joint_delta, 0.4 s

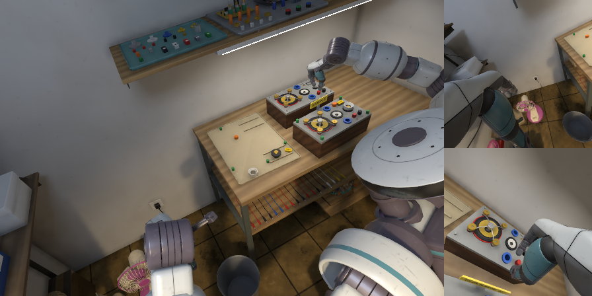R joints 139 81 -84 110 64 -88 45, 689 -555 214, -6 -15 -99, 92 -38 0, 13, tips 21 35 153, 23 82 154, 8 54 93. L joints 38 81 41 129 88 -99 33, 513 456 292, 0 0 -100, -100 0 0, 119, tips 21 14 152, 30 -130 154, 6 -130 154. Torso joints 271. Base. Camera 130 503 944, 59 -42 -69, -69 -71 -16

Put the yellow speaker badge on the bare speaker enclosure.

R534517477521587585360500t500500500i500499500m500500499 L497501503500501501500500 B500500500
